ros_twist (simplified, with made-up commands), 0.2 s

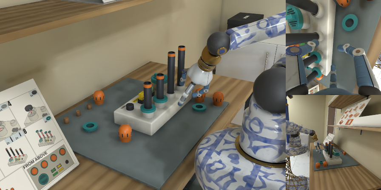R 387 -221 938, 45 -18 -88, -77 42 -48, 75, tips 0 -51 147, 18 11 146, -57 33 146. Base. Camera -24 709 1433, 50 -74 -45, -84 -55 -2

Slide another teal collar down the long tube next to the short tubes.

twist: {linear: {x: -0.050, y: -0.169, z: -0.041}, angular: {x: 0.04, y: -0.11, z: -1.03}}
gripper: {position: 0.075}
thumb: {thumb_x: 0.000, thumb_y: 0.000, thumb_z: 0.000}
index: {index_x: 0.000, index_y: 0.000, index_z: 0.000}
middle: {middle_x: 0.000, middle_y: 0.000, middle_z: 0.000}
cmd_vel: {linear: {x: 0.000, y: 0.000}, angular: {z: 0.00}}
